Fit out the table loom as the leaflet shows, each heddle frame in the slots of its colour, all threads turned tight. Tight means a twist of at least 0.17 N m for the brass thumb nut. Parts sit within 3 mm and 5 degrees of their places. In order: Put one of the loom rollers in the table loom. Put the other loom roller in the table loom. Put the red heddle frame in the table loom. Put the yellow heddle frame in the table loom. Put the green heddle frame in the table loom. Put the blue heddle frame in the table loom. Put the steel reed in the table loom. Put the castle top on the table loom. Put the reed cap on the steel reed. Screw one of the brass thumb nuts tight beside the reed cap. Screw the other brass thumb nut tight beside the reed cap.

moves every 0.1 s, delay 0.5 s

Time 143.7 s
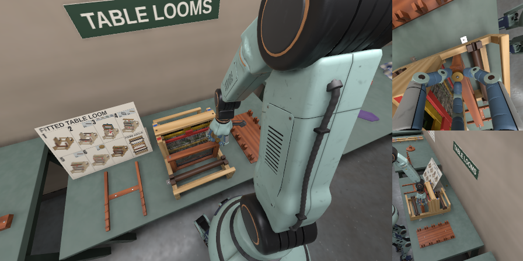C554 R526648345500600500462500408023t500480646i517510647m483510647e533512298 E469554

R500500500500523500500
R500500500500544500500
R500500500499554500500m508496496
R500499500499555500500t500505498i490496496m509495496
R501500500500556500500t500506497i489496495m510494495
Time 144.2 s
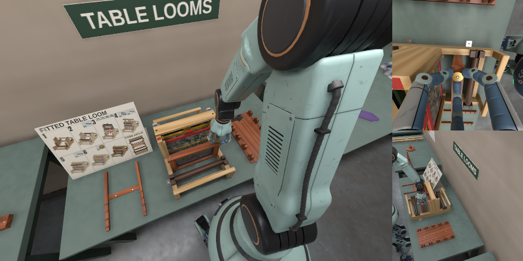C554 R526648345500600500490500400020t500482647i515509647m483508647e532512298 E469554

R501500500500556500500t500507497i488496494m511493494
R500500500499555500500
R500500500499555500500
R500499500500556499500
R500499500500556499500
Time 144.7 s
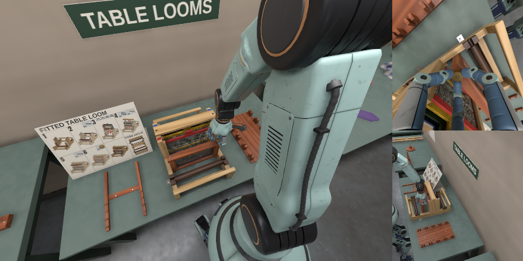C554 R525648345500600499425499434019t500483646i516508646m485509646e532513298 E469554

R500500500500556500500
R501500500500555500500
R501500500499555500500
R500500500499556500500
R500500500500555500500
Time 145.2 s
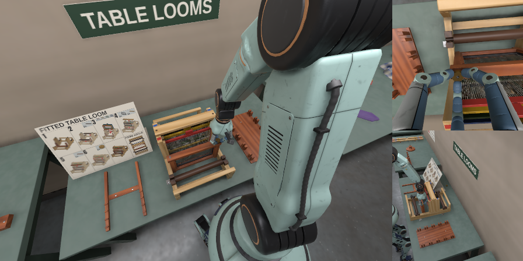C554 R525648345500600499405500532018t500483645i515508646m485509646e533513298 E469554

R500500500500556500500
R500500500500556500500
R501500500500556500500
R501499500500556500500i487496495m510493495
R500499500500556500500
